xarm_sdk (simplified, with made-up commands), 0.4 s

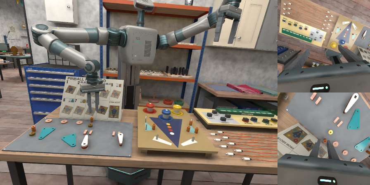R 351 -445 85, 0 0 -100, 10 -100 0, 29. L 631 229 533, 0 0 -100, 0 -100 0, 128. Base. Camera 1130 -598 452, -82 48 -30, 48 87 7
right.set_servo_cartesian([351.2, -444.9, 85.0, -179.9, -0.3, 5.7])
right.set_gripper_position(194)
left.set_servo_cartesian([630.9, 229.2, 533.3, -179.9, 0.1, 0.0])
left.set_gripper_position(850)
base.move(0.0, 0.0, 0.0)

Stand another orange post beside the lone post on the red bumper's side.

right.set_servo_cartesian([340.2, -456.4, 49.2, -179.9, -0.2, 5.1])
left.set_servo_cartesian([631.4, 229.1, 533.1, -180.0, 0.2, 0.0])
base.move(0.1, 0.1, 0.0)
